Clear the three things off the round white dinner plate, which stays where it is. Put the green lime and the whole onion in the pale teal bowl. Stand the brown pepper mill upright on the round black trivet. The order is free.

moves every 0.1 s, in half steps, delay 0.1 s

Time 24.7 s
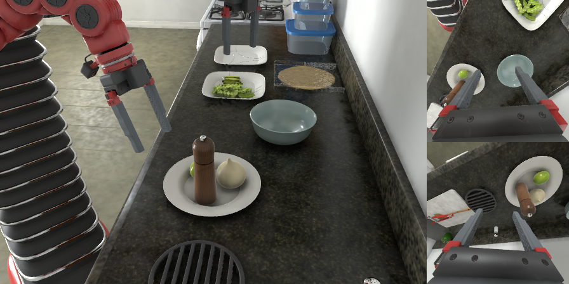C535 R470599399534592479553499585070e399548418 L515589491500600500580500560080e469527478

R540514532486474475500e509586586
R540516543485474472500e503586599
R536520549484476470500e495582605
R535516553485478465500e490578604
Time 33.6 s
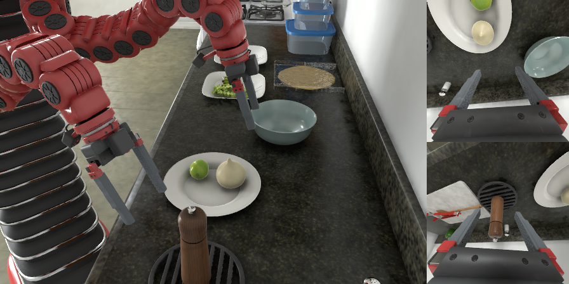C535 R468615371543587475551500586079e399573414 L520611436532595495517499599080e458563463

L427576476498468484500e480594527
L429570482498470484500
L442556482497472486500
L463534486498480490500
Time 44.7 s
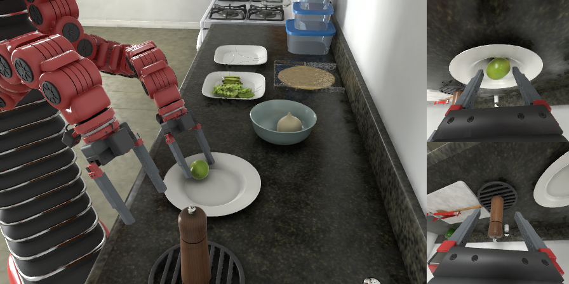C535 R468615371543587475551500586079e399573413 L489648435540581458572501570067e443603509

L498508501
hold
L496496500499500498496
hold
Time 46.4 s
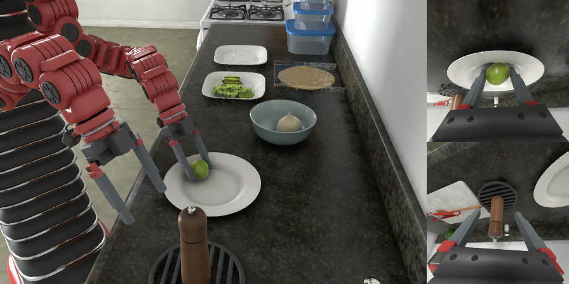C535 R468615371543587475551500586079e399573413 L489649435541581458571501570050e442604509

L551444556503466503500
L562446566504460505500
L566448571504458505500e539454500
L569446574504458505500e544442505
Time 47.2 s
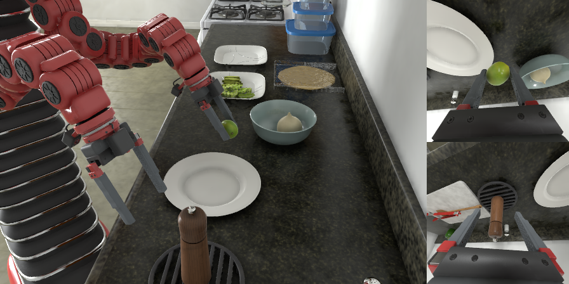C535 R468615371543587475551500586079e399573413 L510631457549585482534500594050e453590510

L569468581502458506500
L569484581502458506500
L567494575502458506500
L559508565501462504500
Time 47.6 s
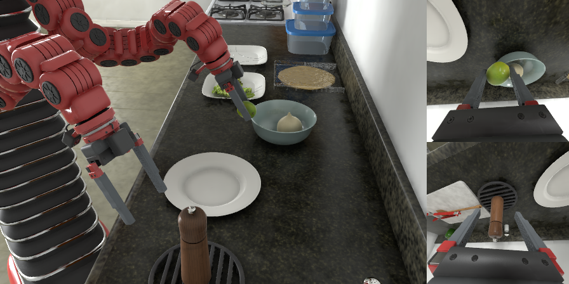C535 R468615371543587475551500586079e399573413 L523626471548588495509501600050e460584509

L545516551501470504500
L527512531
L512504515502492499500
hold
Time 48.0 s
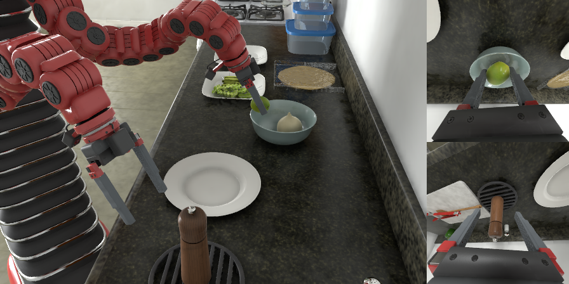C535 R468615371543587475551500586079e399573413 L532628481545589504490500599050e463583506

hold
hold
L502522499
L508550499
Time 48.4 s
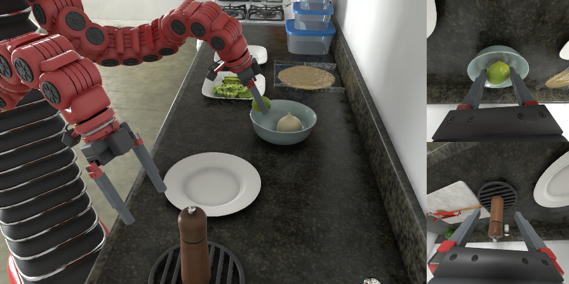C535 R468615371543587475551500586079e399573413 L532628482545589505489500599050e463583505

L513572501
L515576501
L513566501
L509550501499502498500
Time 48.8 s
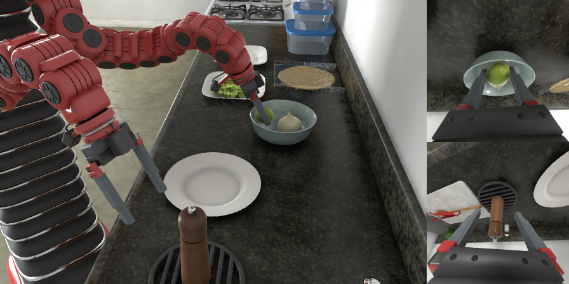C535 R468615371543587475551500586079e399573413 L535639482544589505489500599050e463589503

L503528501
L499512503499500498512
hold
hold
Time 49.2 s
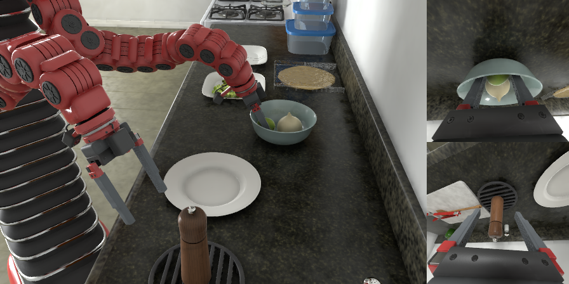C535 R468615371543587475551500586079e399573413 L537646482545589505489500599054e462593502

hold
hold
hold
hold
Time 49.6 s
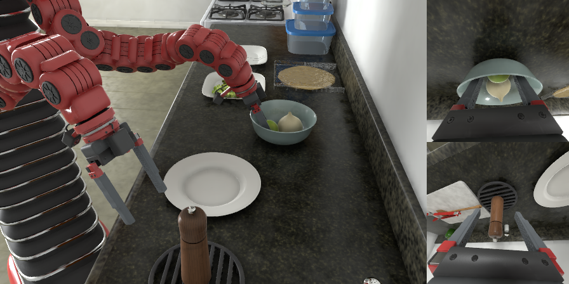C535 R468615371543587475551500586079e399573413 L537646482545589505489500599062e462593502

L491470499
L485440499501500497518
L478408500502500493500
L472392500500500489500
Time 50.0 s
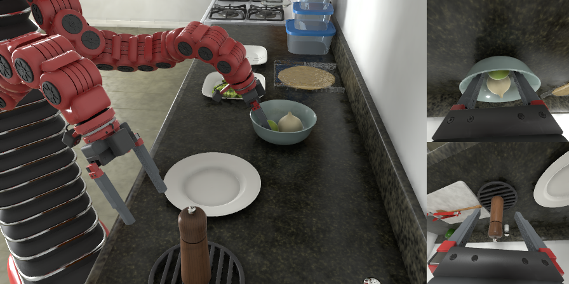C535 R468615371543587475551500586079e399573413 L536642482546589505489500599062e462591503

Re500500496 L472382500501500485500e497460527
L475382501502500482500
L478396500502500482500
L483416500502500482500
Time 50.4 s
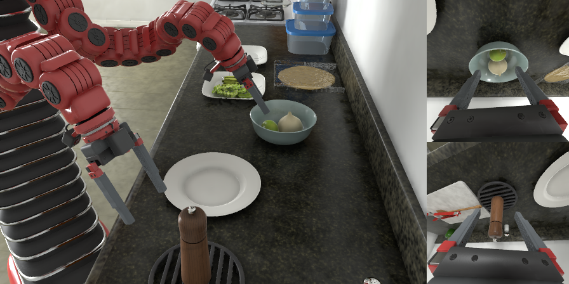C535 R468615371543587475551500586079e399573413 L532623481554584506489500599080e461584508

L487448501
hold
hold
hold
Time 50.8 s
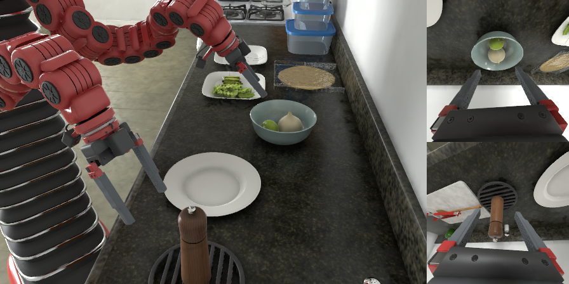C535 R468615371543587475551500586079e399573413 L530613481560580507489500599080e460580510

hold
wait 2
L496494500
hold
hold
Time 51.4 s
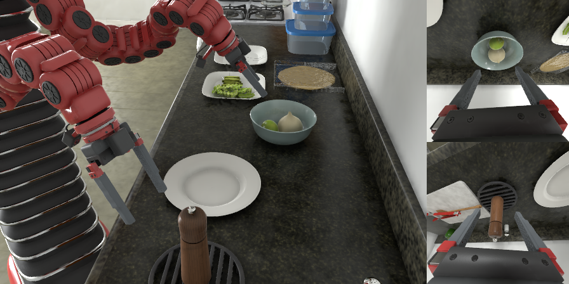C535 R468615371543587475551500586079e399573413 L530612481560580506489500599080e460580510

hold
hold
hold
hold
L497496499
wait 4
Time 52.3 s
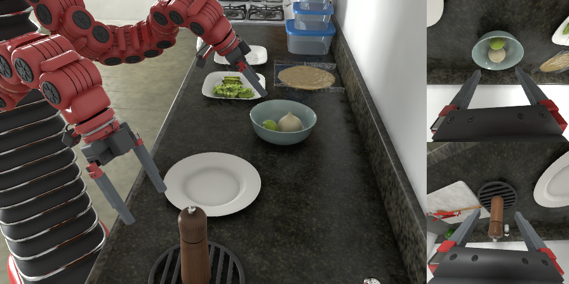C535 R468615371543587475551500586079e399573413 L530612481560580506489500599080e460580510

hold
hold
hold
hold
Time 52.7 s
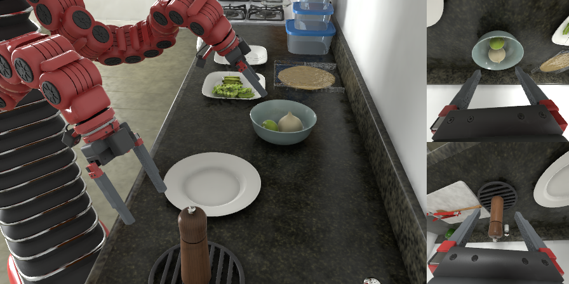C535 R468615371543587475551500586079e399573413 L530612481560580506489500599080e460580510

done
